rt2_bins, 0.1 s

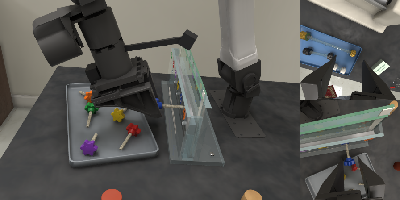R 273 -207 75, -37 5 -93, 8 100 2, 42. L 398 294 108, -6 1 -100, -7 100 1, 75. Camera 360 215 357, -15 -83 -53, -99 12 9

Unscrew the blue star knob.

0 128 128 128 133 129 128 199 128 128 128 128 128 128 0
